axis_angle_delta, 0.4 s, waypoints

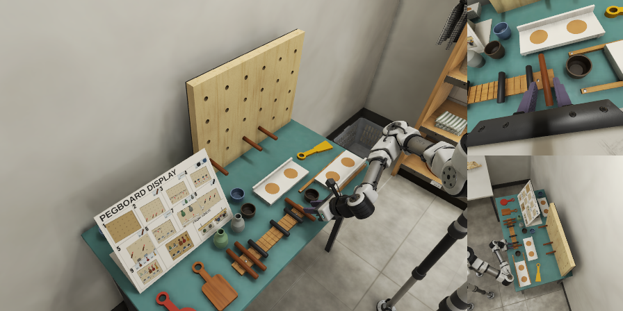R 613 34 809, 68 -20 -70, -28 -96 0, 32. Base. Camera 503 830 1801, 34 -63 -70, -87 -49 1

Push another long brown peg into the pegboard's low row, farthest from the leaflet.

position: -0.1 0.3 -4.6; rotation: 0.06 0.17 0.98 0.4
